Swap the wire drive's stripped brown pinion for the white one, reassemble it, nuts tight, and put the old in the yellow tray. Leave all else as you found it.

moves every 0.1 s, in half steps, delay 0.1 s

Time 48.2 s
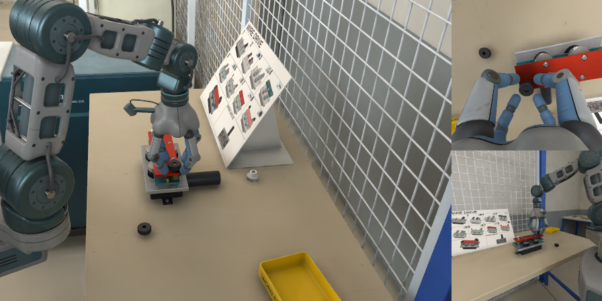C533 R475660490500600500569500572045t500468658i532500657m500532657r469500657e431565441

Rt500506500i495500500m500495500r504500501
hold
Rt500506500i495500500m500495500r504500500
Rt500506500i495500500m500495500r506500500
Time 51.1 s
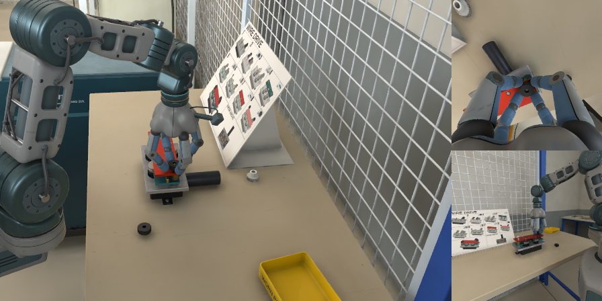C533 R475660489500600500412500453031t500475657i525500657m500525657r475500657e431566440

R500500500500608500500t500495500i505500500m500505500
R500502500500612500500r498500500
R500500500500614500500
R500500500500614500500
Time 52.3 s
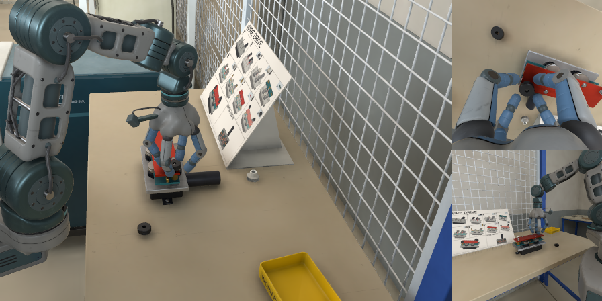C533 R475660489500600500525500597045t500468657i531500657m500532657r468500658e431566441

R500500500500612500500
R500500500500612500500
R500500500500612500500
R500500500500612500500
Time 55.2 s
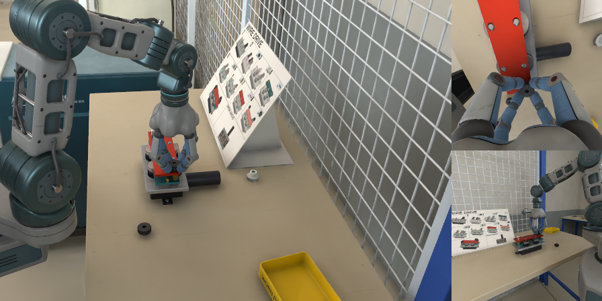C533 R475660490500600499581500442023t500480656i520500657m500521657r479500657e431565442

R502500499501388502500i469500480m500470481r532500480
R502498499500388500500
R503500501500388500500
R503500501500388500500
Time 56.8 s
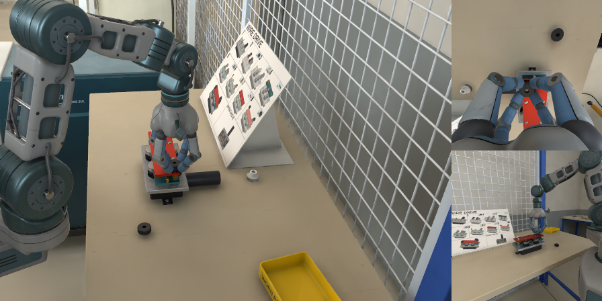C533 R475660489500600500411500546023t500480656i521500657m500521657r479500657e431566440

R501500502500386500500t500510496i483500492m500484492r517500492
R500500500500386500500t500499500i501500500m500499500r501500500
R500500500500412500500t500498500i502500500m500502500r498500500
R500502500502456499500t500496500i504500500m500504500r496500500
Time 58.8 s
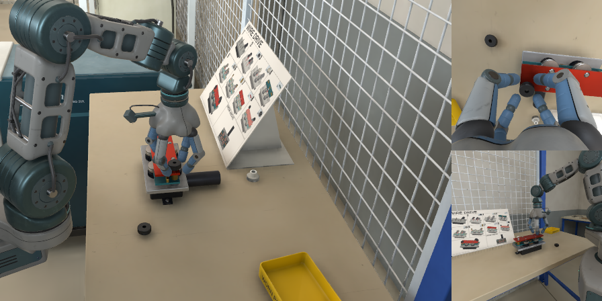C533 R475660490500600499554500584044t500469657i532500657m500531657r468500658e431565441

R500500500502612499500
R500498500502612499500e501502495
R500498500500612500500
R499500498500612500500
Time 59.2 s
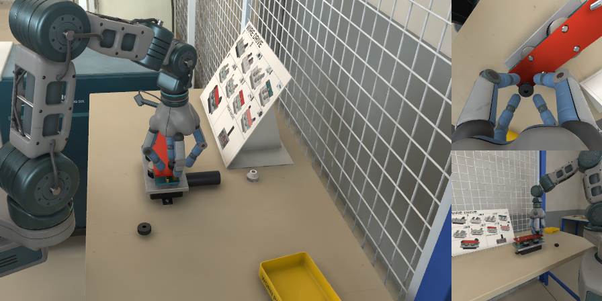C533 R475660490500600500598500518044t500469657i532500657m500531657r468500658e431565441

R501502502500612500500
R500500500500612500500
R499500498502614499500
R500500500502614499500
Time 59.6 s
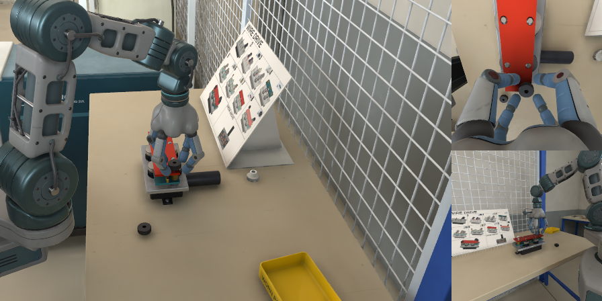C533 R475660490500600499580500440044t500469657i532500657m500531657r468500658e431565442

R500500500500612500500t500505500i495500500m500496500r505500500
R500500500500612500500
R500500500500612500500t500505500i495500500m500496500r505500500
R500498500500612500500t500505500i495500500m500496500r505500500e501502497
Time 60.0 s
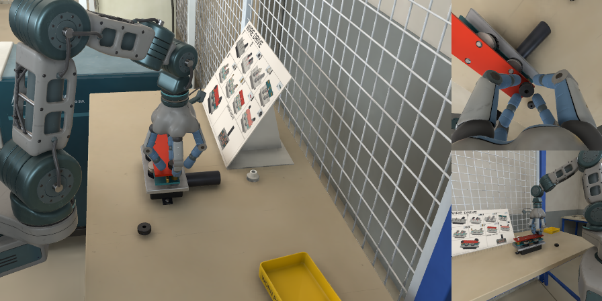C533 R475660490500600500511500401038t500472658i528500657m500529657r471500658e431564442

R500498500500588500500t500505500i495500500m500496500r505500500
R499500498500546500500t500505500i495500500m500496500r505500500
Rt500505500i495500500m500496500r505500500
Rt500500499i498500500m500496500r500500499
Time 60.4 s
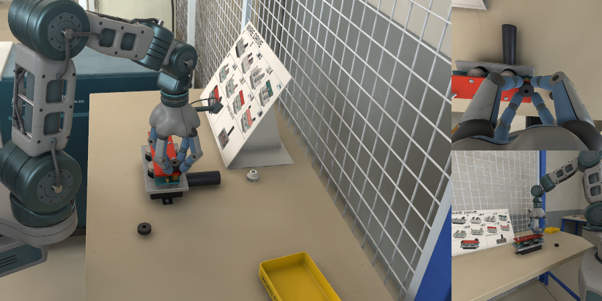C533 R475660490500600500452500412028t500477658i523500657m500525657r476500658e431564442

Rt500504498i494500497m500495498r506500497
R500500500500492500500t500513494i482500491m500484492r519500491
R500500500500454500500t500521489i472500483m500473484r530500483
R500500500500412500500t500522488i468500481m500470482r532500481
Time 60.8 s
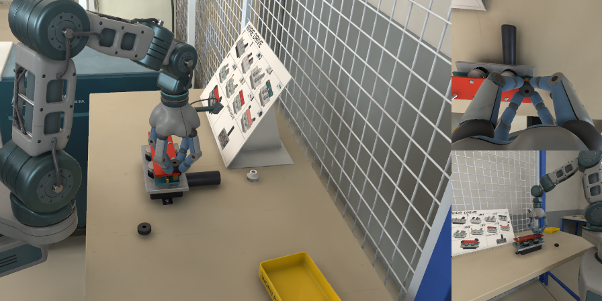C533 R475660490500600500453500412024t500479657i522500657m500522657r478500657e431564442

R500500500500390500500i469500481
R500498500500388500500
R500498500500388500500
R502500499500386500500
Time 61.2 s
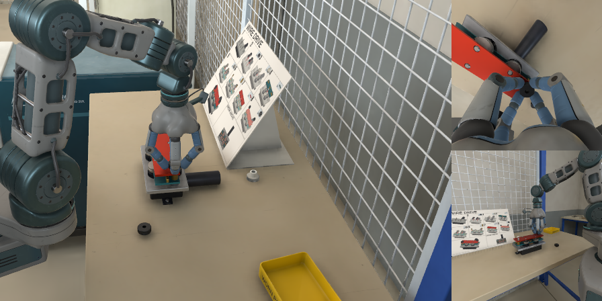C533 R475660490500600500522500403023t500480657i521500657m500522657r479500657e431565442

R502500499500386500500
R502498499500388500500
R502500499500388500500
R502500499500388500500
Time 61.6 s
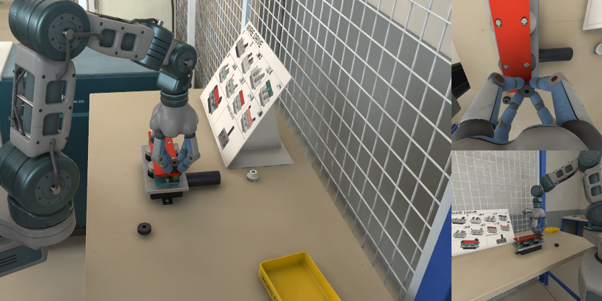C533 R475660490500600500587500450023t500480657i521500657m500521657r479500657e431565442

R503500501500388500500
R503500501500386500500
R503500501500386500500
R503500501500388500500
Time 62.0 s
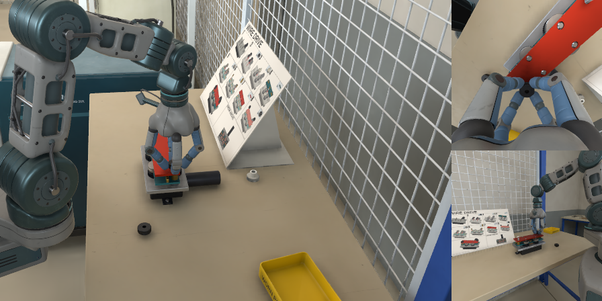C533 R475660489500600500598500519023t500480657i521500657m500521656r479500657e431565441

R503500501500388500500e501506495
R501500502500386500500
R501500502500386500500
R501500502500388500500
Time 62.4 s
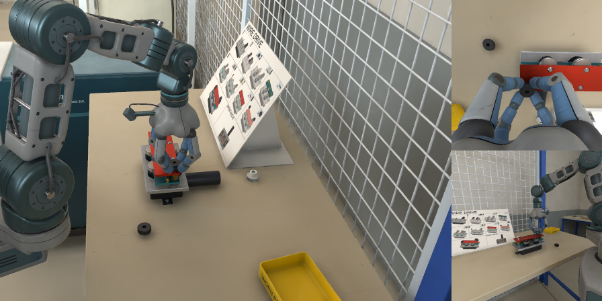C533 R475660489500600500543500590023t500480657i521500657m500522657r479500657e431566441

R501500502500388500500
R501500502500386500500
R501500502500386500500
R501500502500388500500
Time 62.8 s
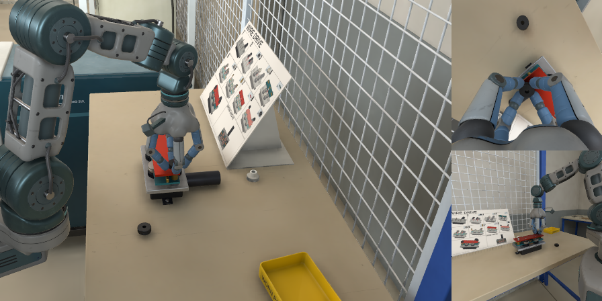C533 R475660489500600500463500593023t500480657i521500657m500521657r479500657e431566441

R501500502500388500500
R501500502500386500500
R500500500500386500500
R500500500502388499500t500516492i476499487m500477487r524499487
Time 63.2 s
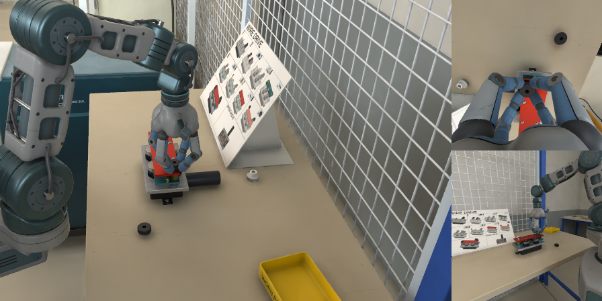C533 R475660489500600500407500536023t500480657i521500657m500522657r479500657e431566441

R500500500502388499500t500505497i492500496m500492496r509500496
R500500500500394500500t500499500i501500500m500501500r499500500
R500500500500432500500t500497500i503500500m500503500r497500500
R500502500500482500500t500495500i505500500m500505500r495500500
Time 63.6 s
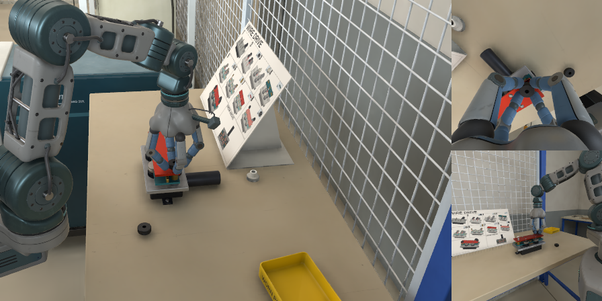C533 R475660490500600500409500458025t500479657i522500657m500523657r478500657e431566440

R500502500500542500500t500490500i509500500m500510500r491500500e501504497
R500500500500588500500m500508500r492500500
R500498500500608500500t500495500i505500500m500504500r495500500
R500500500500612500500
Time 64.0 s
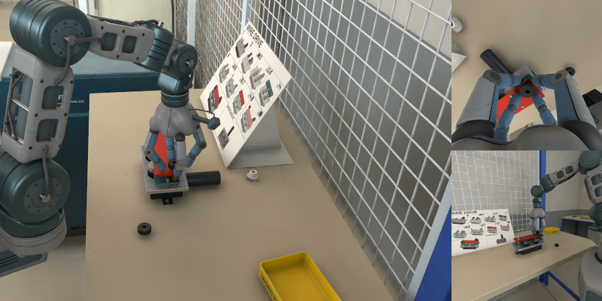C533 R475660490500600500403500478042t500470657i530500657m500531657r470500657e431566440

R500502500500614500500
R500500500500614500500
R500498500500612500500
R500500500500612500500
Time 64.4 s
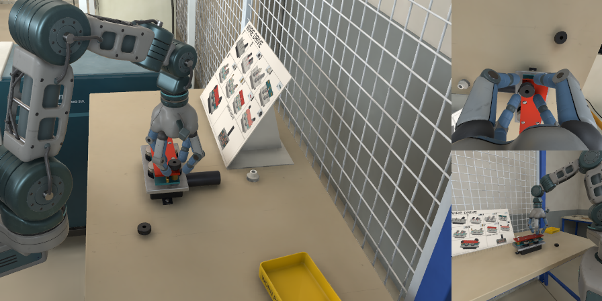C533 R475660490500600500417500556044t500469657i531500657m500532657r469500657e431566440

R500500500500612500500e502504499
R501500502500612500500
R500500500501614502500
R498500501501614502500
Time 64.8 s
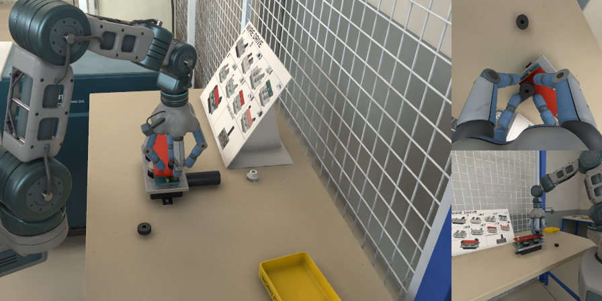C533 R476660490501600500475500597044t500469657i531500657m500532657r469500657e431566440

R500500500500612500500
R499500498500612500500
R500500500500612500500
R501500502500612500500
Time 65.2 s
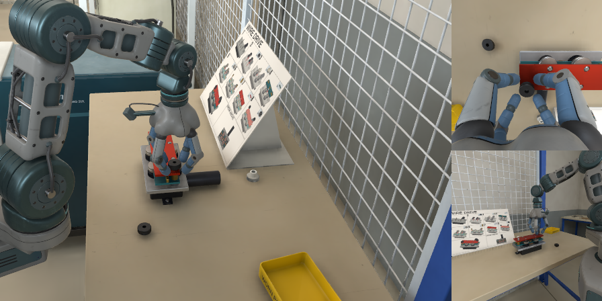C533 R475660489500600500562500578044t500469657i531500657m500532657r469500657e431565441

R500500500500612500500
R500500500500612500500
R500500500500614500500e501502497
R500500500500614500500
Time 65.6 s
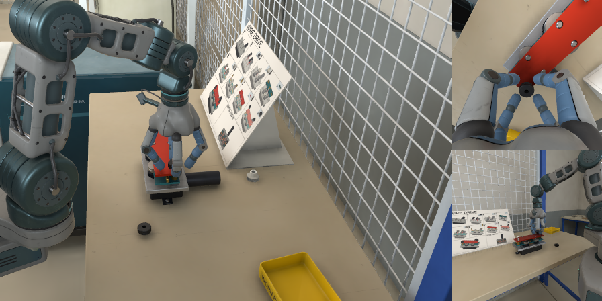C533 R475660490500600500600500508044t500469657i531500657m500532657r469500657e431565442

R499500498502612499500
R500500500502612499500
R500500500500612500500
R500498500500612500500t500504500i496500500m500496500r505500500
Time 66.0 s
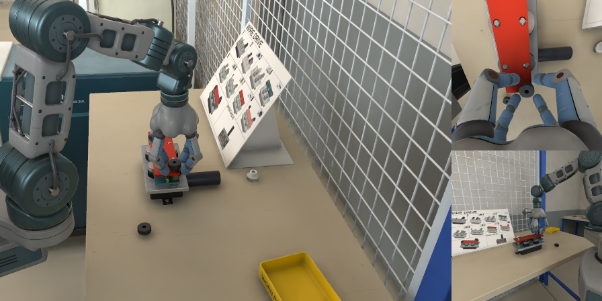C533 R475660490500600500573500432044t500469657i531500657m500532657r469500657e431565441

R500500500500612500500
R500500500500614500500i496500500r505500500
R500500500500614500500t500504500i496500500m500496500r505500500
R500500500500606500500i496500500r505500500e501502497
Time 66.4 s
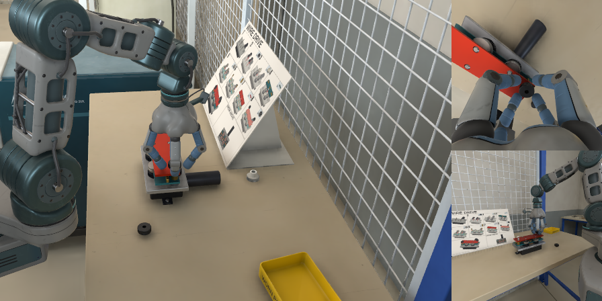C533 R475660490500600500500500400037t500472657i528500657m500528657r473500657e431564442

R500500500500566500500t500504500i496500500m500496500r505500500
R499500498500524500500t500504500i496500500m500496500r505500500
Rt500504501i496500501m500496501r501500500
R500500500500500500500t500504500i496500500r500500499
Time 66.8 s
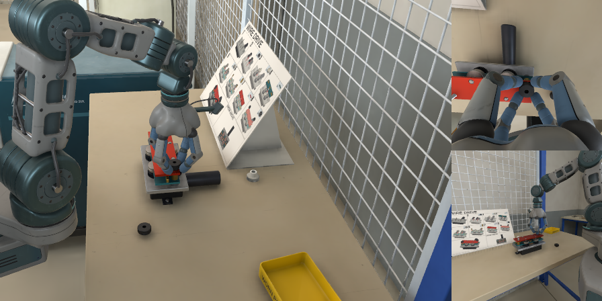C533 R475660489500600500452500412029t500477657i524500657m500524657r477500658e431564442

Rt500503499i494500498m500495498r507500497
Rt500510494i483500491m500484491r520500490
R500500500500474500500t500514492i477500487m500478487r526500487
R500500500500432500500
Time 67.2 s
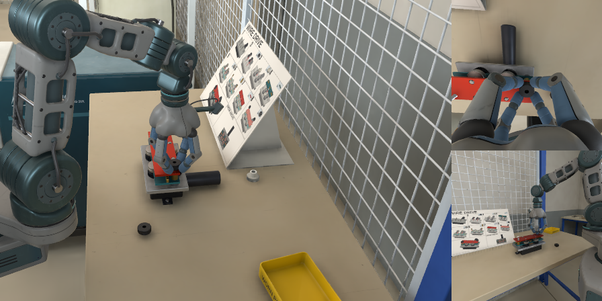C533 R475660490500600500452500413026t500478658i522500658m500523658r478500657e431564442

R500498500500400500500t500514493i477500487m500478488r525500486
R500498500500388500500t500516492i474500485m500475486r528500484
R500498500500386500500t500518490i471500482m500473483r531500481
R500498500500386500500t500519489i470500480m500471482r532500480
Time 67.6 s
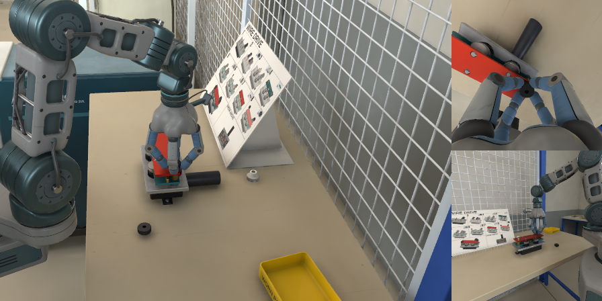C533 R475660490500600500512500401023t500479656i521500657m500521656r479500657e431565442

R500498500500388500500
R500498500500388500500i470500481
R500498500500386500500
R502498499501386502500
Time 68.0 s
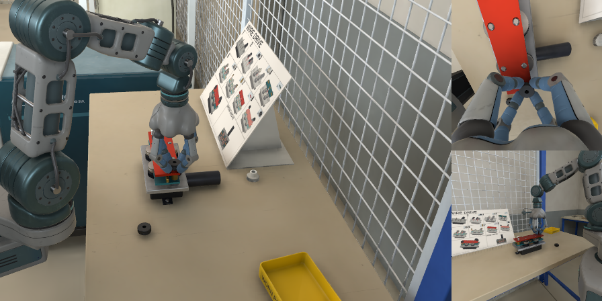C533 R475660490500600500581500441023t500480656i521500657m500521656r479500657e431565442

R502498499501388502500
R501498502500388500500
R501498502500388500500
R501498502500386500500
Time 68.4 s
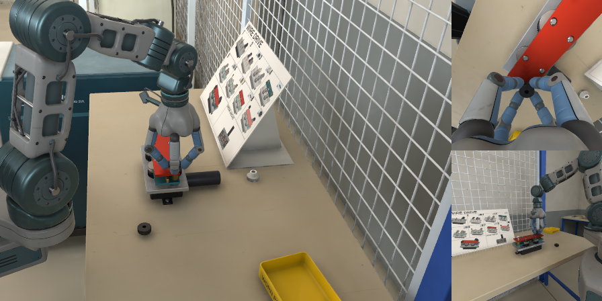C533 R475660490500600500598500519023t500479656i521500657m500521656r479500657e431565442

R501500502500386500500
R501500502500388500500e501506495
R501498502500388500500
R500498500500386500500
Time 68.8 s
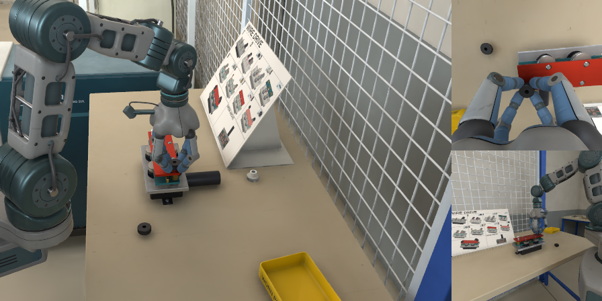C533 R475660489500600500561500579023t500479656i521500657m500521656r479500657e431565441

R501500502500386500500
R501500502500388500500
R501500502500388500500
R501500502500386500500
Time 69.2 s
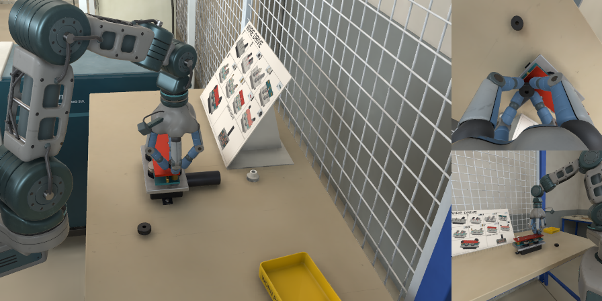C533 R475660489500600500473500596023t500479656i521500657m500521656r479500657e431566441

R501500502500386500500
R501500502500388500500
R501500502500388500500
R500500500500386500500
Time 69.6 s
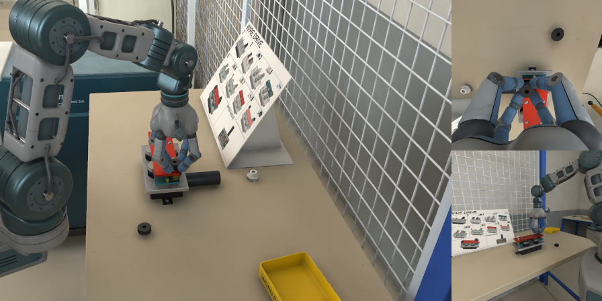C533 R475660489500600500411500546023t500480656i521500657m500521656r479500657e431566440

R500500500500386500500t500509496i484500492m499485492r517500492
R500500500499386498500t500499500i501500500m500499500r501500500
R500498500499412498500t500498500i502500500m500502500r498500500
R500494500500456500500t500496500i504500500m500504500r496500500
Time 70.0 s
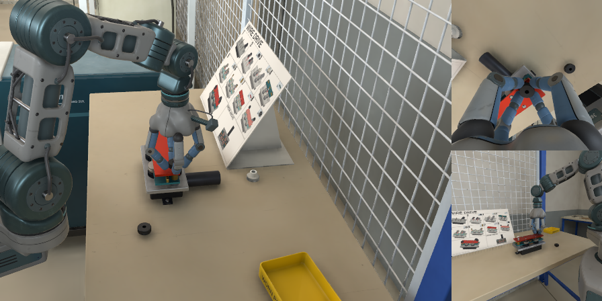C533 R475660490500600500406500466024t500479656i522500657m500522656r479500657e431566440

R500492500500512500500t500492500i508500500m500508500r491500499
R500494500500568500500t500491501i509500500m500509500r491500500e500504496
R500500500500602500500t500494501i506500500m500506501r494500500
R500502500500612500500
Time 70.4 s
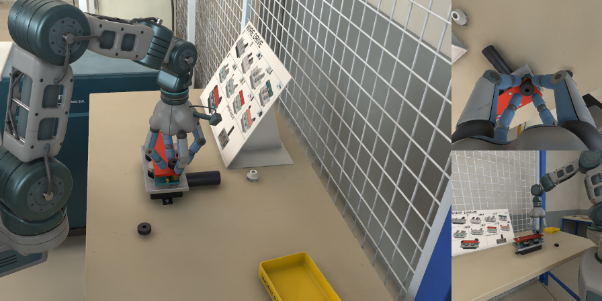C533 R475659490500600500405500468039t500471657i529500657m500529657r471500657e431566440

R500500500500612500500
R500500500500612500500
R500500500500614500500
R500500500500614500500
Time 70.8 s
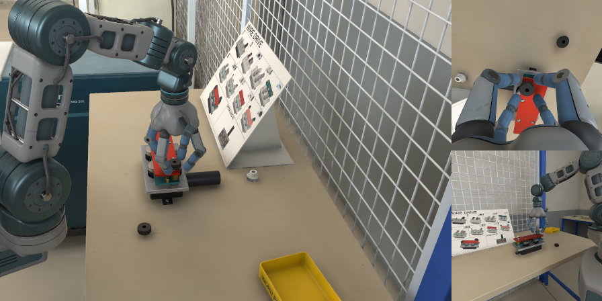C533 R475659490500600500412500547045t500469657i531500657m500532658r469500657e431566440

R500500500500612500500
R500500500500612500500
R500500500500612500500
R500500500500612500500e501504497
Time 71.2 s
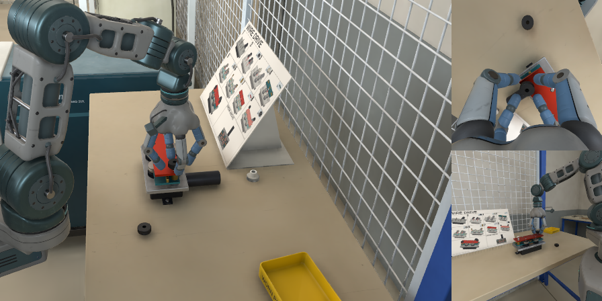C533 R475659489500600500475500597045t500469657i531500657m500532658r469500657e431565440

R500500500500612500500
R499500498501614502500
R501500502501614502500
R501500502500612500500
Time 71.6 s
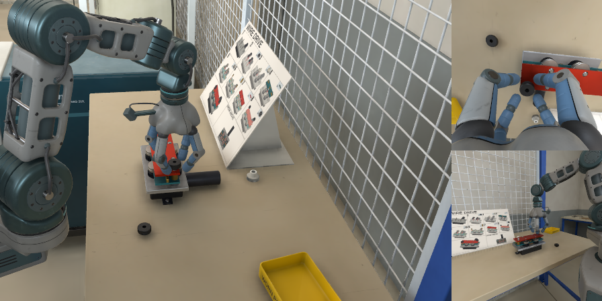C533 R475659489500600500554500584045t500469657i531500657m500532658r469500657e431566440

R500498500500612500500
R500500500500612500500
R500500500500612500500
R500500500500612500500
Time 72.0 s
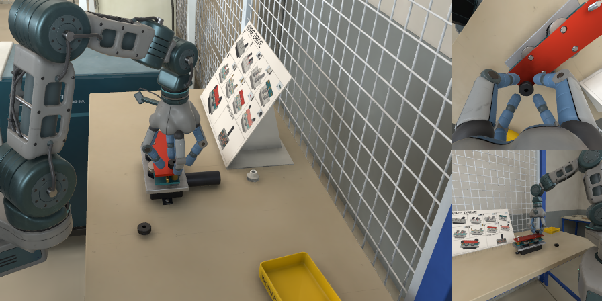C533 R475659490500600500598500518045t500469657i531500657m500532658r469500657e431565441

R499500498500614500500
R500500500500614500500
R500500500500612500500e500502496
R500500500500612500500
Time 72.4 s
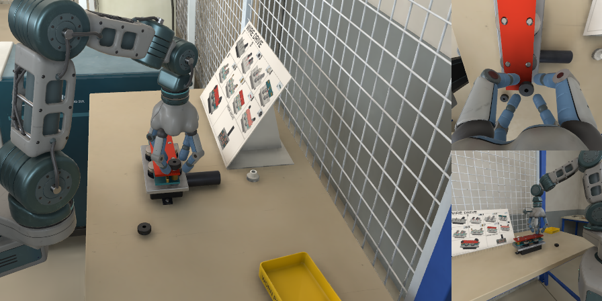C533 R475659490500600500580500440045t500469657i531500657m500532658r469500657e431564442

R499500498500612500500t500504500i496500500m500495500r505500500
R500498500500612500500
R500500500500612500500t500504500i496500500m500495500
R500500500500614500500t500504500i496500500m500495500r505500500
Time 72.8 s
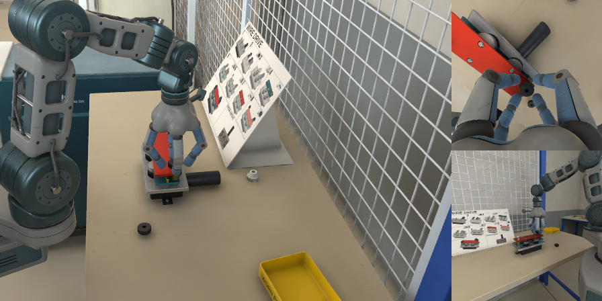C533 R475659490500600500511500401039t500471657i529500657m500529658r472500657e431564441

R500500500499588498500t500504500i496500500m500495500r505500500
R500500500499544498500t500504500i496500500m500495500r505500500
R500500500500512500500t500504500i496500500m500495500r505500500
Rt500504500i496500500m500497500r500500499
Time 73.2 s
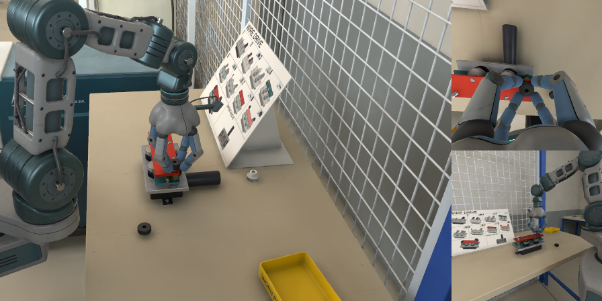C533 R475659490500600500452500412029t500476657i525500657m500524658r477500658e430564442

Rt500499500i496500500m500500499r500500499
Rt500504498i494500497m500491496r508500496
R500498500t500510495i485500492m500481491r519500492
R500494500500492500500t500516492i478500487m500474486r526500487
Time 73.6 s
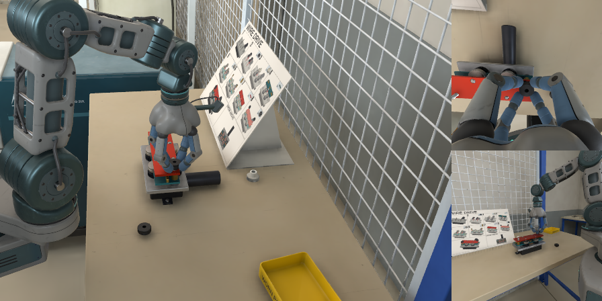C533 R475659489500600500452500412026t500478657i522500657m500522658r477500657e430564442

R501494502500454500500t500516492i477500487m500474486r526500487
R501494502500412500500t500517491i474500485m500472484r528500484
R500494500500392500500t500519490i472500483m500469481r531500482
R500494500502388499500t500520489i471500482m500467480r532500480
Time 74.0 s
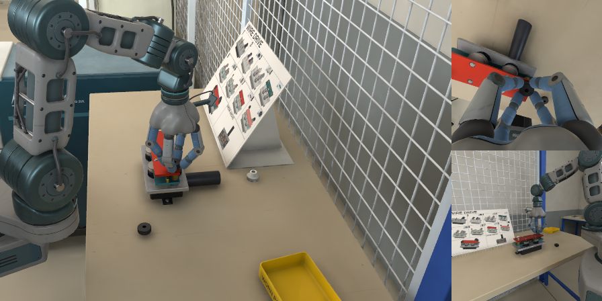C533 R475659490500600500492500400023t500479656i521500657m500521657r479500657e430564442

R500494500502386499500
R500494500500386500500
R501494502500388500500e503506493
R501494502500388500500
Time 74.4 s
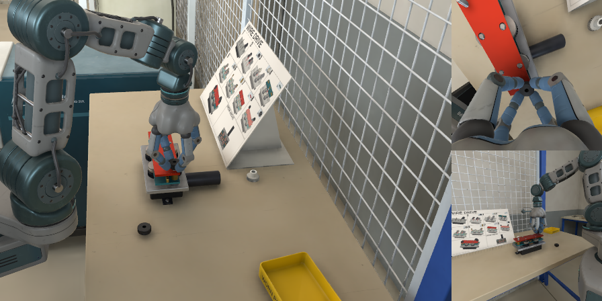C533 R475659490500600500567500426023t500479656i521500656m500521657r479500657e430564442

R500494500502386499500
R500496500500386500500
R500494500500388500500
R500494500501388502500
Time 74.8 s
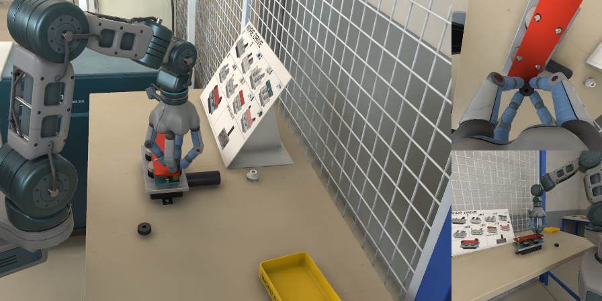C533 R475659490500600500600500499023t500479656i521500656m500521657r479500657e431565441

R500496500501386502500
R500496500500386500500
R500494500500388500500
R500496500500388500500
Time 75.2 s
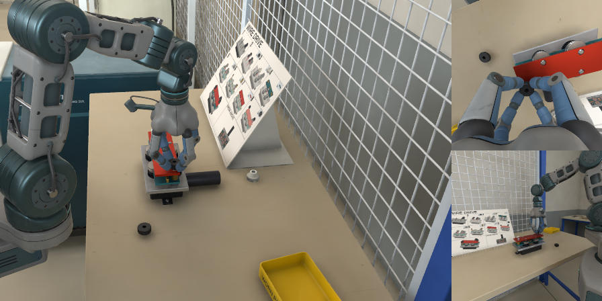C533 R475659490500600500569500573023t500479656i521500656m500521657r479500657e431565440

R500496500500388500500
R500496500500386500500
R501496502500386500500
R501496502500388500500
